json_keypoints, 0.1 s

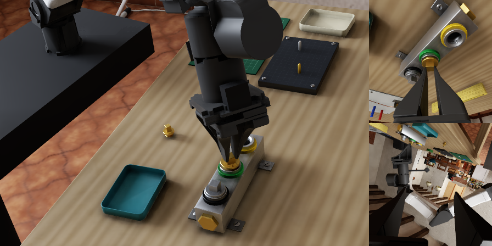R 203 -134 167, 53 81 -25, -85 48 -24, 75. L 517 149 72, 28 -20 -94, 59 81 0, 11. Camera 871 -354 606, -51 61 -61, 82 56 -12
{"right": {"points": [139.8, -231.1, 196.9, 243.4, -156.4, 178.5, 163.0, -111.0, 155.9]}, "left": {"points": [484.1, 173.3, 184.8, 526.5, 161.9, 72.1, 508.4, 137.0, 72.0]}}

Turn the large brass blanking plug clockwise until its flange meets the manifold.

{"right": {"points": [139.7, -231.1, 196.8, 243.3, -156.3, 178.4, 163.0, -110.9, 155.8]}, "left": {"points": [493.1, 182.0, 184.8, 525.7, 155.3, 72.0, 508.9, 143.0, 71.9]}}
